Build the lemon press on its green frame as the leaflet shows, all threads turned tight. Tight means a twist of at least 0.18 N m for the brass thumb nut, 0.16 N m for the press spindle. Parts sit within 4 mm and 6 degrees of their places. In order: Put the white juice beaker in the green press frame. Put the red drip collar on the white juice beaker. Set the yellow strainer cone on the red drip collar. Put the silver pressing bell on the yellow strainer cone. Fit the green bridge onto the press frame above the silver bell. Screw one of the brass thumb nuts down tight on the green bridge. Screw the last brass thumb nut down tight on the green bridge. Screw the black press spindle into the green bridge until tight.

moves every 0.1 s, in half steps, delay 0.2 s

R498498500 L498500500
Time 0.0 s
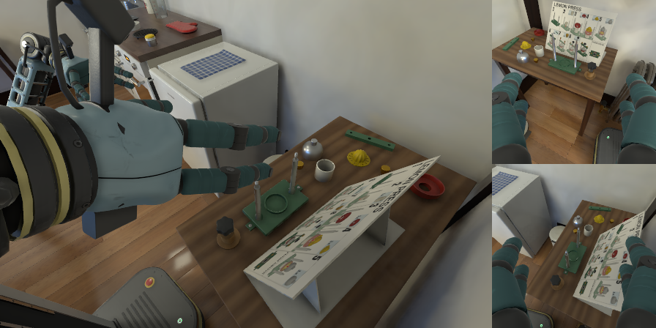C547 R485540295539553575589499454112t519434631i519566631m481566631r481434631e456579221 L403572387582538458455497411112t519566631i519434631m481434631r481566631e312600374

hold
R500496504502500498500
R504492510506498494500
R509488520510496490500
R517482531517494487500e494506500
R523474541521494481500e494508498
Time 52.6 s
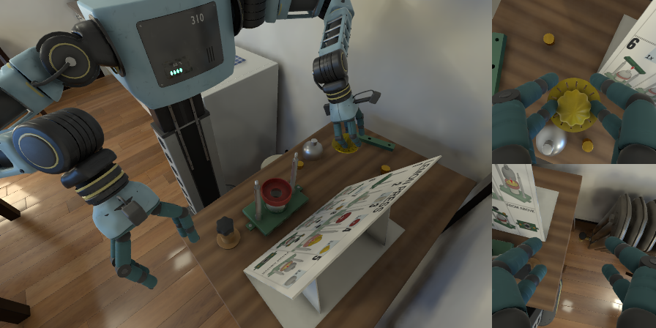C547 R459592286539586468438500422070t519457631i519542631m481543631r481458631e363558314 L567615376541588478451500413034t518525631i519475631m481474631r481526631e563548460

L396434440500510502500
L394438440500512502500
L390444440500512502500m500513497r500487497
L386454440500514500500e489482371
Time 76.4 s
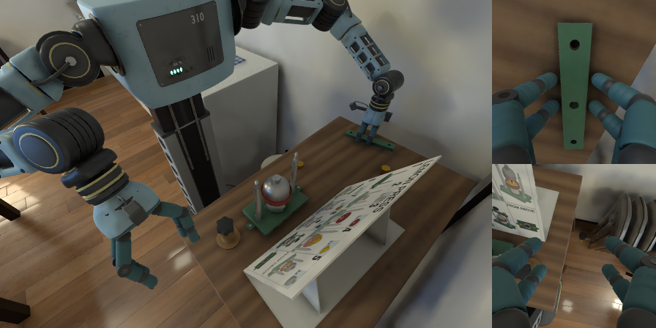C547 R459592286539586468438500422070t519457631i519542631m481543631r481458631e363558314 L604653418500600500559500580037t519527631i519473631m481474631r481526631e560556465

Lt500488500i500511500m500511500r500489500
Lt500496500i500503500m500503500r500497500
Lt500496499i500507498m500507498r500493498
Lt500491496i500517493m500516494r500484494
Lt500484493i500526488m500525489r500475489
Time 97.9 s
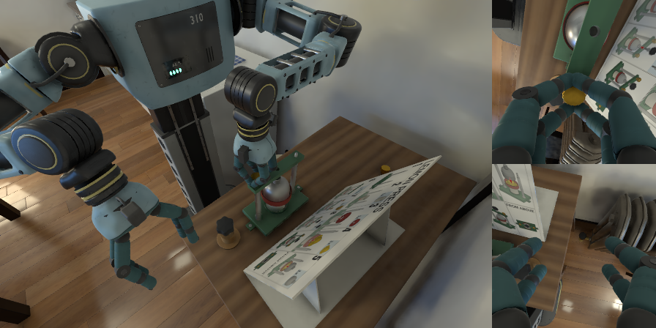C547 R459592286539586468438500422070t519457631i519542631m481543631r481458631e363558314 L497605335500600500579500438000t519503630i519494631m481496630r481505631e547554394

L502500504500644500500
L502500504500644500500
L502500504500644500500
L502500504498644500500
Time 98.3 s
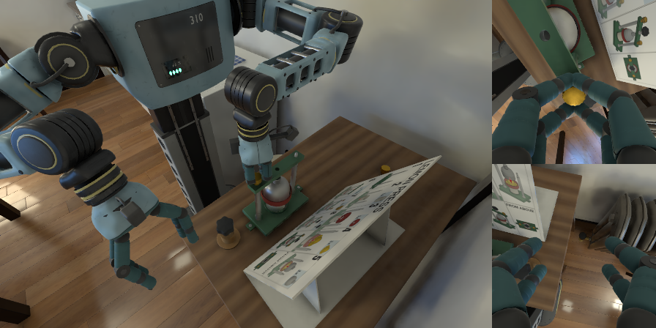C547 R459592286539586468438500422070t519457631i519542631m481543631r481458631e363558314 L497605335500600500509500400000t519503630i519494631m481496630r481505631e547552393

L502500504498644500500
L502500504500644500500
L502500504500644500500
L502500502500644500500
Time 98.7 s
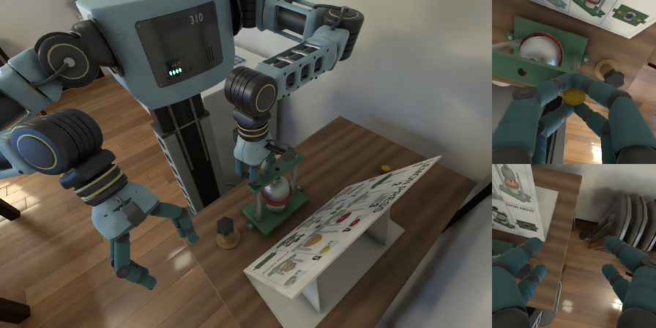C547 R459592286539586468438500422070t519457631i519542631m481543631r481458631e363558314 L497605335500600500434500425000t519503630i519494631m481496630r481505631e547550393

L500500502500644500500
L500500504500644500500
L500500504500644500500
L502500504500644502500
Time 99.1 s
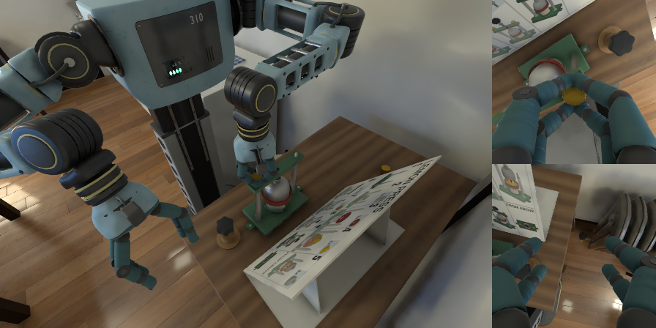C547 R459592286539586468438500422070t519457631i519542631m481543631r481458631e363558314 L497606335500600500400500497000t519503630i519494631m481496630r481505631e547549393

L502500504500644502500
L500500504500644502500
L500500504500644500500
L500500504500644500500
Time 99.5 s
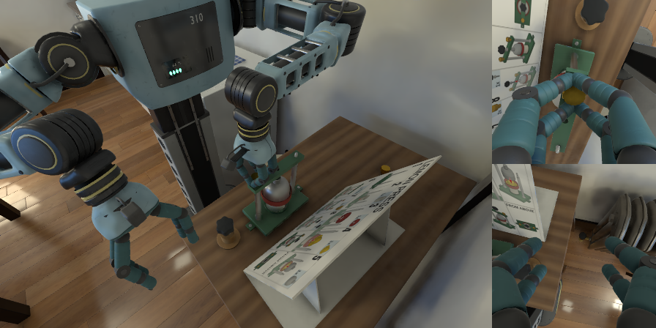C547 R459592286539586468438500422070t519457631i519542631m481543631r481458631e363558314 L497606335500600500429500570000t519503630i519494631m481496630r481505631e547548393

L500500504500644500500
L500500504500644500500
L500500504500636500500m500540464r500460463
L502500504500598500500t499481487i500532475m500531476r500468475
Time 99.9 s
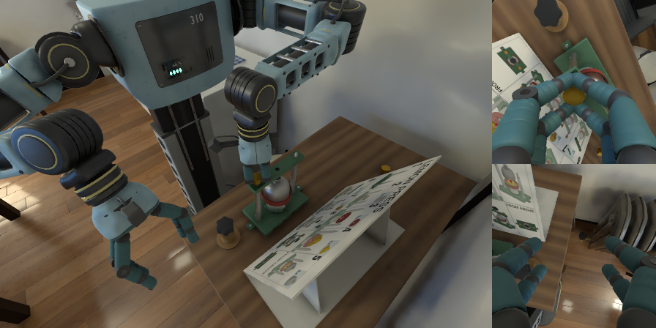C547 R459592286539586468438500422070t519457631i519542631m481543631r481458631e363558314 L497606335500600500502500600000t519503629i519494631m481496630r481505631e547547393

L502500504500554500500t499498497i500510493m500509493r500491493
Lt499511501i500492500m500491500r500509500
Lt499512502i500490501m500489501r500511501
hold
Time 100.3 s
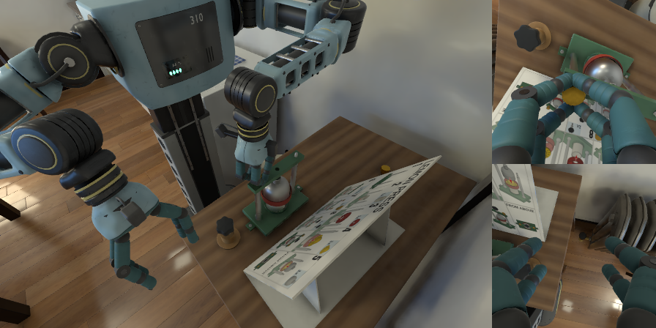C547 R459592286539586468438500422070t519457631i519542631m481543631r481458631e363558314 L497606335500600500552500586000t519505629i519493630m481495630r481506630e547546393

Lt500505501i500492501m500492502r500506501
Li500497500m500497500
L498500502m500499500
hold
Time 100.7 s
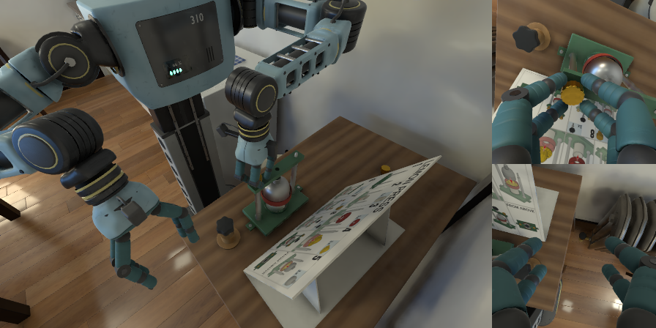C547 R459592286539586468438500422070t519457631i519542631m481543631r481458631e363558314 L497606335500600500553500585016t518516631i519484631m481484631r481515631e547546393

hold
hold
L500498502500456500500
L500498502500410500500
L500498502500374500500
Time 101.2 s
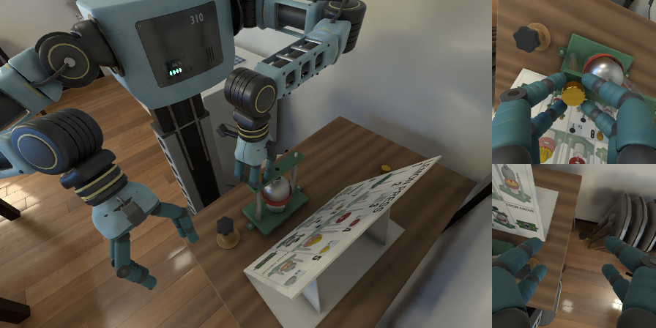C547 R459592286539586468438500422070t519457631i519542631m481543631r481458631e363558314 L497606335500600500553500585016t518516631i519484631m481484631r481516631e547546393

L502500504498362500500
L502500504498358500500
L502500504498358500500
L500498504500358500500
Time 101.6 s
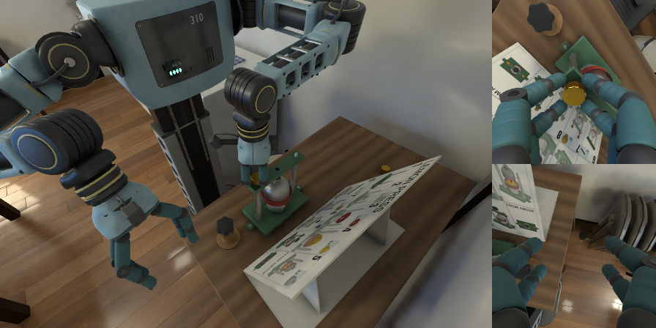C547 R459592286539586468438500422070t519457631i519542631m481543631r481458631e363558314 L497606335500600500498500600016t518516631i519484631m481484631r481516631e547547393

L500498504500358500500
L500498502500356500500
L500500502500356500500
L500500502500356500500
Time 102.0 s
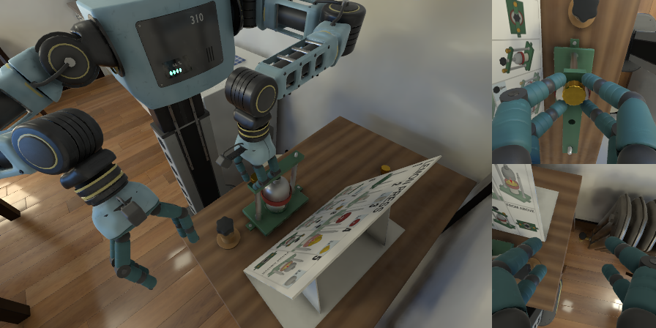C547 R459592286539586468438500422070t519457631i519542631m481543631r481458631e363558314 L497606335500600500426500568016t518516631i519484631m481484631r481516631e547548393

L500500504500356500500
L500498504500358500500
L500498504500358500500
L500498504500358498500
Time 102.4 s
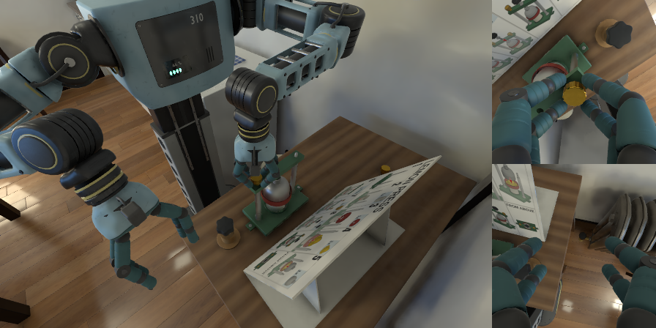C547 R459592286539586468438500422070t519457631i519542631m481543631r481458631e363558314 L497606335500600500400500493016t518516631i519484631m481484631r481516631e547549393

L500500502500356498500
L500500502500356498500
L500500502500356500500
L500498504500356500500
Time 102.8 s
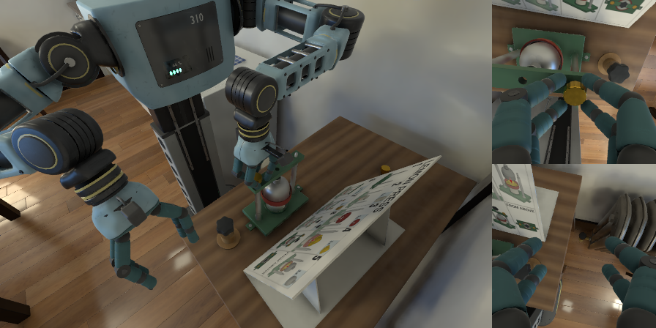C547 R459592286539586468438500422070t519457631i519542631m481543631r481458631e363558314 L497606335500600500436500423016t518516631i519484631m481484631r481516631e547550393

L500498504500358500500
L500498504500358500500
L500500502500358500500
L500500502500356500500
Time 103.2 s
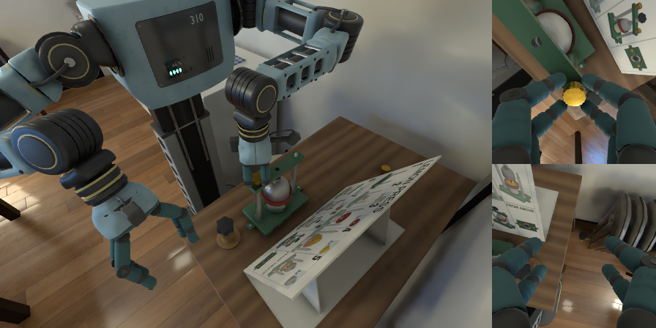C547 R459592286539586468438500422070t519457631i519542631m481543631r481458631e363558314 L497606335500600500512500401016t518516631i519484631m481484631r481516631e547552393

L500500502500356500500
L500500504500356500500
L500498504500356500500
L502498504500358500500
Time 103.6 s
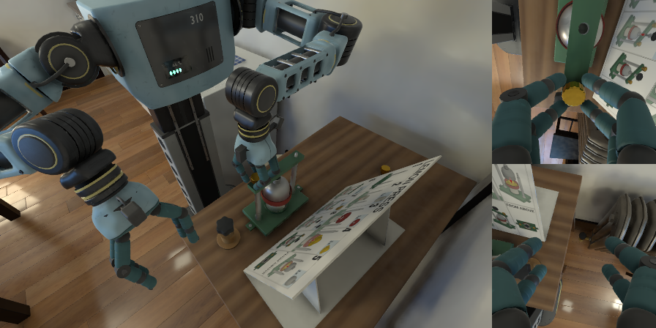C547 R459592286539586468438500422070t519457631i519542631m481543631r481458631e363558314 L497606335500600500580500440016t518516631i519484631m481484631r481516631e547554394

L502498502500364500500
L500500502500402500500
hold
L500500504500480500500
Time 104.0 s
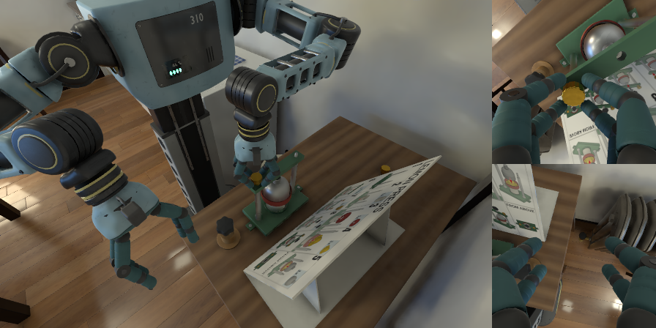C547 R459592286539586468438500422070t519457631i519542631m481543631r481458631e363558314 L497606335500600500599500516016t518516631i519484631m481484631r481516631e547556394

Lt500495500i500504500m500505500r500494500
hold
L500498502500500500500t500495500i500504500m500505500
L500498502t500495500i500504500m500505500r500494500
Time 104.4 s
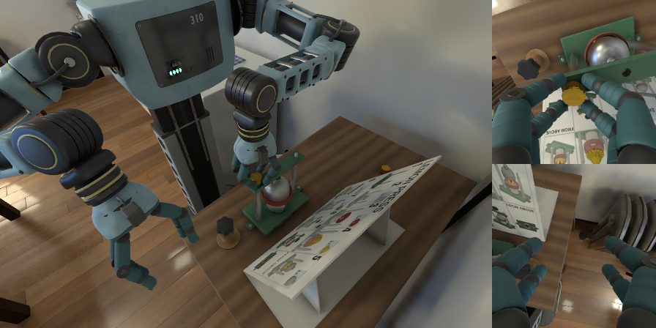C547 R459592286539586468438500422070t519457631i519542631m481543631r481458631e363558314 L497606335500600500592500539015t518515631i519484631m481485631r481515631e546557394

Lt500495500i500504500m500505500r500494500
Lt500495500i500504500m500505500r500494500
Lt500499500i500504500m500505500
Li500505500
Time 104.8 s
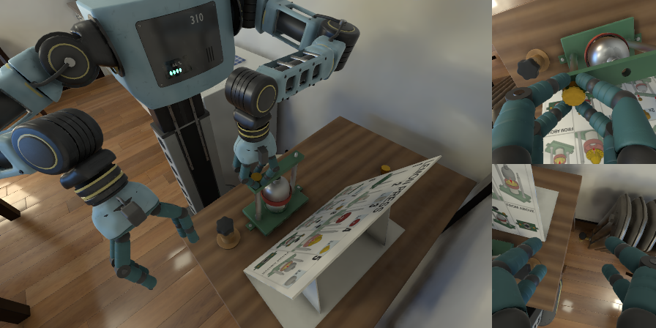C547 R459592286539586468438500422070t519457631i519542631m481543631r481458631e363558314 L497606335500600500592500539003t518509631i519489631m481491631r481508632e546556394

Li500505500
Lt500492497i500509496m500511495r500488495
Lt500480489i500525483m500528482r500471481
Lt500471480i500538468m500540466r500459465
Lt500476484i500533474m500536472r500463471
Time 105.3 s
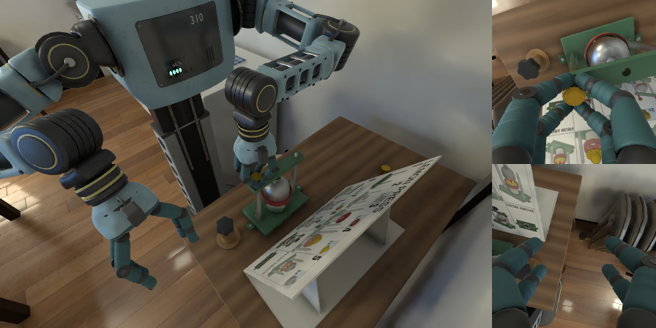C547 R459592286539586468438500422070t519457631i519542631m481543631r481458631e363558314 L497606335500600500592500539000t519507631i519493631m481493632r481507632e546556394

Lt500479487i500530478m500532476r500467475
Lm500532477
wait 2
L500498504500544500500
L500498504500590500500
L500498504500626500500
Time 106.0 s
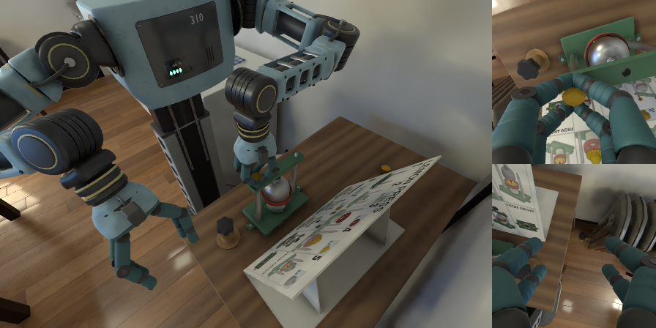C547 R459592286539586468438500422070t519457631i519542631m481543631r481458631e363558314 L497606335500600500592500538000t519504629i519494630m481495631r481505631e546557394

L500498504500638500500t499478486i500532476m500534474r500465473
L500498504500642500500t499476484i500535472m500537470r500462468
L500498504500644500500t500473481i500538467m500540465r500459463
L500498504500644500500t500472480i500539465m500541463r500458461
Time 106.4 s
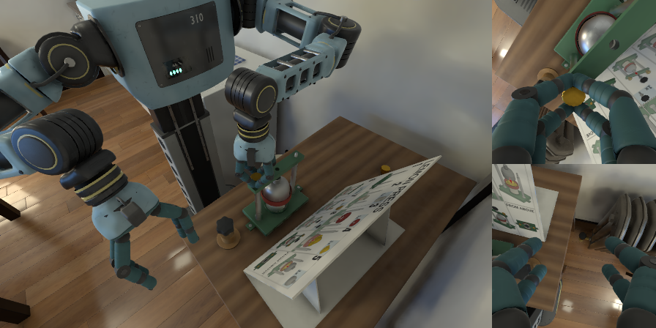C547 R459592286539586468438500422070t519457631i519542631m481543631r481458631e363558314 L497606335500600500596500473000t519504629i519494630m481495631r481505631e547555394

L500498504500644500500
L502498504500644500500
L502498504498644500500
L502500504498642500500
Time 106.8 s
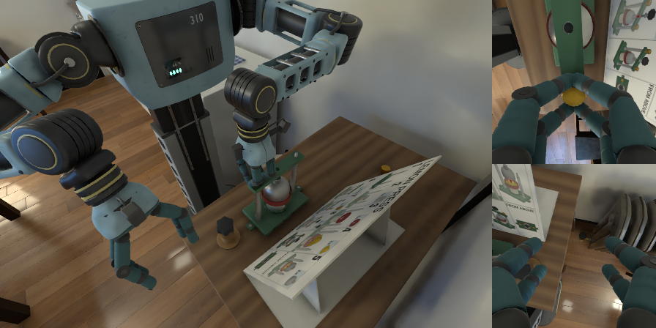C547 R459592286539586468438500422070t519457631i519542631m481543631r481458631e363558314 L497606335500600501546500411000t519503629i519494630m481495631r481505631e547553393

L502500504500642500500
L502498504500642500500
L502498504500644500500
L502498504500644500500
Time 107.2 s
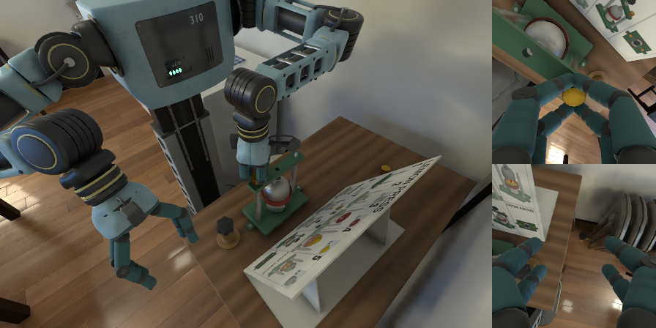C547 R459592286539586468438500422070t519457631i519542631m481543631r481458631e363558314 L497606335500600500468500405000t519503629i519494630m481496631r481505631e547551393

L502500504500644500500
L502500504500644500500
L502498502500644500500
L500498502500644500500
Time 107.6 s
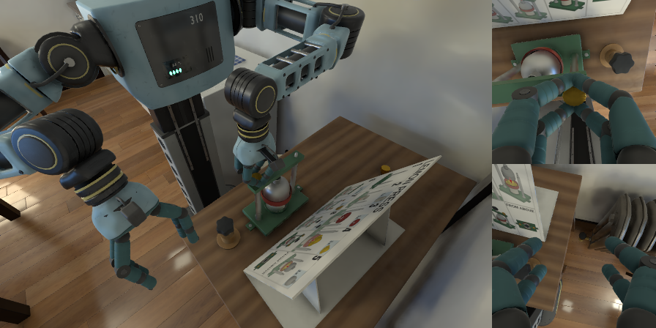C547 R459592286539586468438500422070t519457631i519542631m481543631r481458631e363558314 L497606335500600500409500458000t519503629i519494630m481496631r481505631e547549393

L500498504500644502500
L500500504500644502500
L502500504500642502500
L500500504500642500500
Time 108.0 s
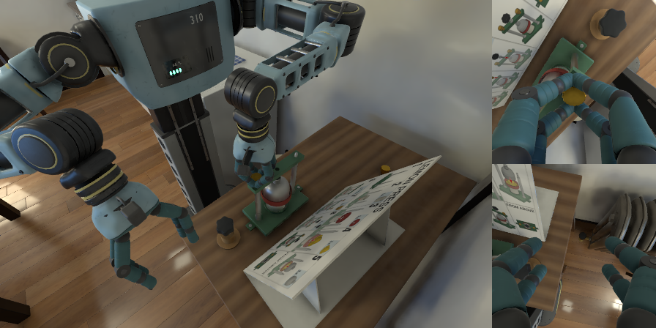C547 R459592286539586468438500422070t519457631i519542631m481543631r481458631e363558314 L497606335500600500407500537000t519503629i519494630m481496631r481505631e547548393

L500498504500644500500
L500498504500644500500
L502498504500644500500
L500500504500644500500
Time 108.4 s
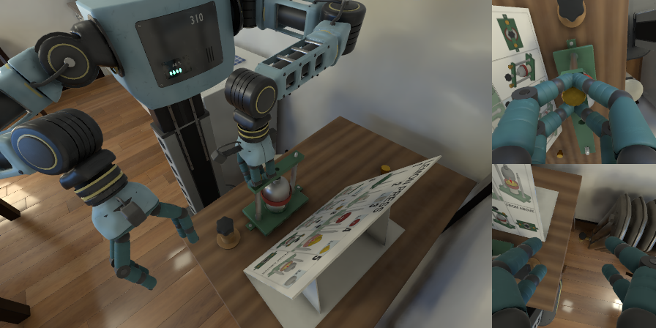C547 R459592286539586468438500422070t519457631i519542631m481543631r481458631e363558314 L497606335500600500462500593000t519503629i519494630m481495631r481505631e547547393

L500500504500636500500t499473481r500458462
L500500504500598500500t499481488i500531477m500531476r500467475
L502498504500554502500t499498497i500509493m500509493r500490492
Lt500511501i500492500m500491500r500509499
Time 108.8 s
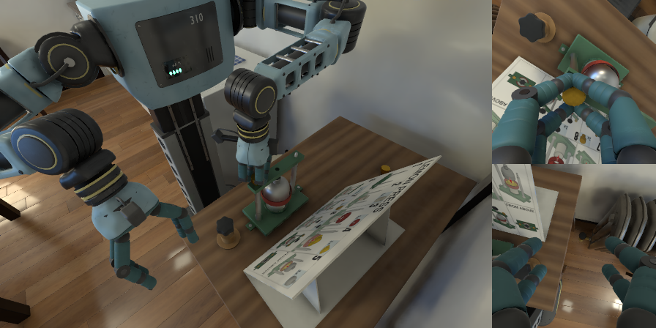C547 R459592286539586468438500422070t519457631i519542631m481543631r481458631e363558314 L497606335500600500539500592000t519503629i519494630m481495631r481505631e547546393

L500498504500506500500t500512502i500490501m500489501r500511500
hold
Li500492502m500493501
L500500502i500497500m500497500
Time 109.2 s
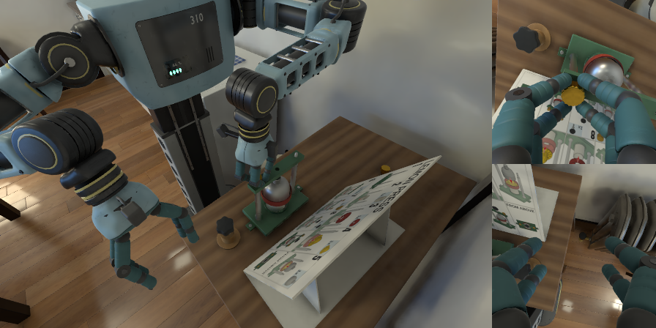C547 R459592286539586468438500422070t519457631i519542631m481543631r481458631e363558314 L497606335500600500553500585009t519513631i519488630m481488631r481512630e548546393

Li500499500
hold
hold
L500498504500456500500
L500498502500410500500
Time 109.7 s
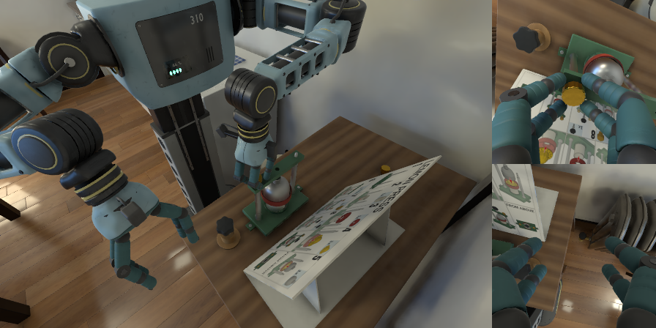C547 R459592286539586468438500422070t519457631i519542631m481543631r481458631e363558314 L497606335500600500553500585016t519516631i519483631m481484631r481516631e547546393

L500498502500374500500
L500500502498362500500
L500500504498358500500
L502500504498356500500
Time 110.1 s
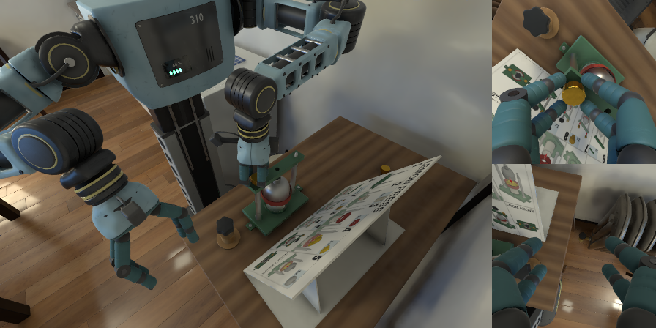C547 R459592286539586468438500422070t519457631i519542631m481543631r481458631e363558314 L497606335500600501508499600016t519516631i519483631m481484631r481516631e547546393

L502498504500356500500
L502498502500356500500
L500498502500356500500
L500500502500358500500
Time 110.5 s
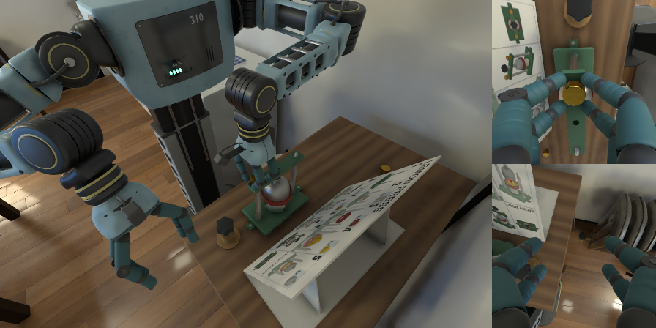C547 R459592286539586468438500422070t519457631i519542631m481543631r481458631e363558314 L497606335500600500433500575016t519516631i519484631m481484631r481516631e547547393

L500500504500358500500
L500500504500356500500
L500498504500356500500
L500498504500356500500
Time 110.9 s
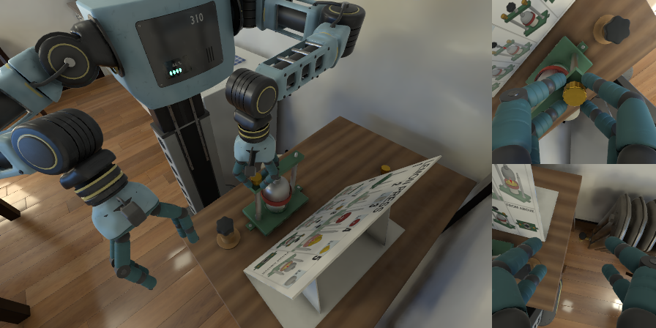C547 R459592286539586468438500422070t519457631i519542631m481543631r481458631e363558314 L497606335500600500400500503016t519516631i519484631m481484631r481516631e547548393

L500498502500358498500
L500500502500356498500
L500500502500356498500
L500500504500356500500
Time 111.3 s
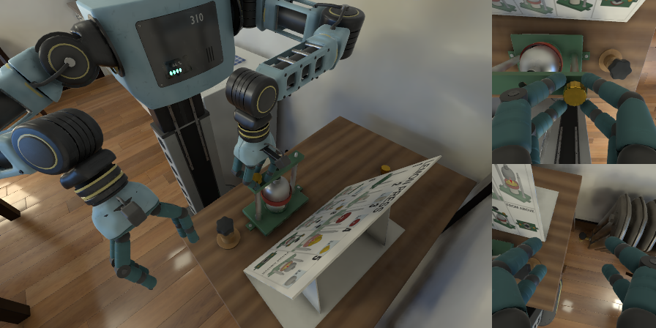C547 R459592286539586468438500422070t519457631i519542631m481543631r481458631e363558314 L497606335500600500429500430016t519516631i519484631m481484631r481516631e547550393

L500498504500358500500
L500498504500358500500
L500500502500356500500
L500500502500356500500
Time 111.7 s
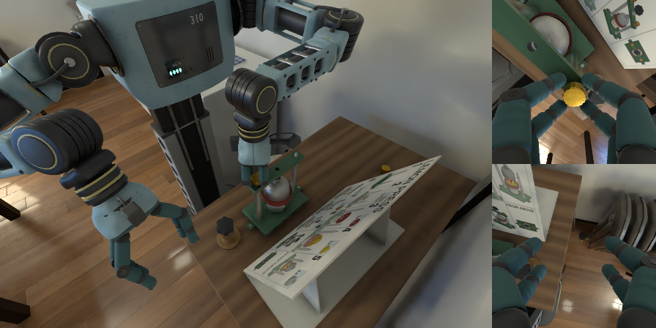C547 R459592286539586468438500422070t519457631i519542631m481543631r481458631e363558314 L497606335500600500502500400016t519516631i519484631m481484631r481516631e547551393

L500500502500356500500
L500498504500356500500
L500498504500358500500
L500500504500358500500
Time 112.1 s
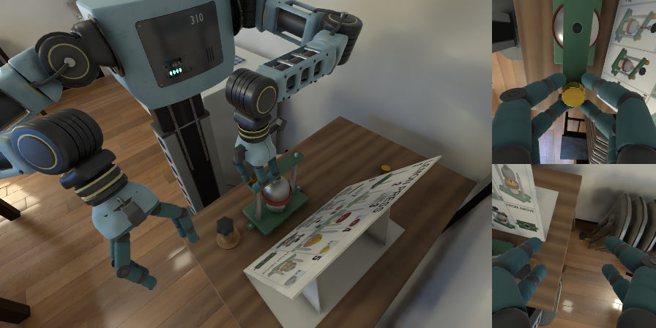C547 R459592286539586468438500422070t519457631i519542631m481543631r481458631e363558314 L497606335500600500574500433016t519516631i519484631m481484631r481516631e547553393

L500500502500358500500e494522500
L500500502500364500500
L500498502500400500500
hold
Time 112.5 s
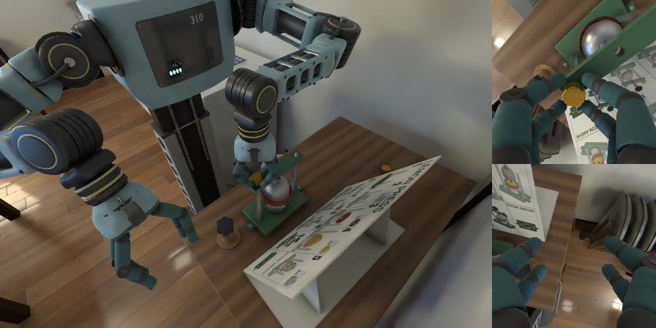C547 R459592286539586468438500422070t519457631i519542631m481543631r481458631e363558314 L497606335500600500600500507016t519516631i519484631m481484631r481516631e547555394

L502498504
Lt500495500i500505500m500505500r500495500
hold
L500500504500500500500t500494500r500495500
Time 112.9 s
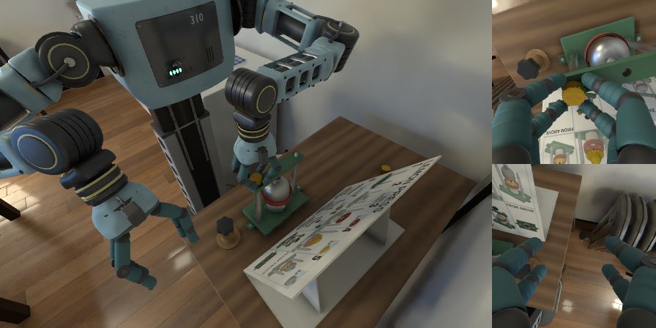C547 R459592286539586468438500422070t519457631i519542631m481543631r481458631e363558314 L497606335500600500592500539016t519516631i519484631m481484631r481516631e546557394

Lt500494500i500505500m500505500r500495500
Lt500494500i500505500m500505500r500495500
Lt500495500m500505500r500495500
Li500505500m500500499r500495500
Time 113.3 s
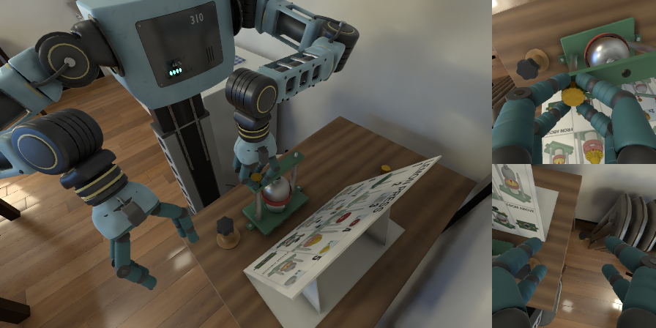C547 R459592286539586468438500422070t519457631i519542631m481543631r481458631e363558314 L497606335500600500592500540003t519508631i519489631m481489631r481510631e546557394

Lt500498499i500502499m500502499r500498499
Lt500486493i500519490m500520490r500480489
Lt500475484i500534476m500536476r500466475
Lt500470477i500542463m500542464r500459463
Lt499471478
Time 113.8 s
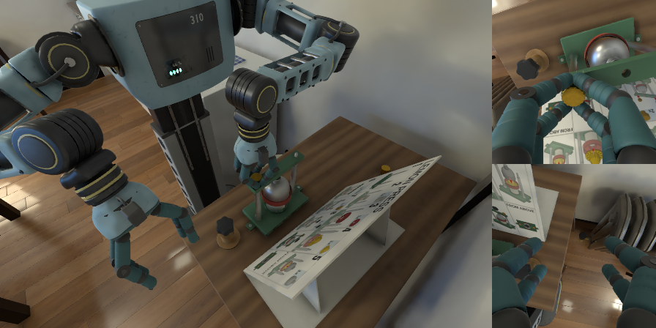C547 R459592286539586468438500422070t519457631i519542631m481543631r481458631e363558314 L497606335500600500592500540000t519505631i519492631m481492630r481506631e546557394

Lt499476484i500536472m500535473r500465472
L500498504500524500500t499480488i500532478m500530479r500470478
L500498504500568500500
L500498504500608500500r500469478
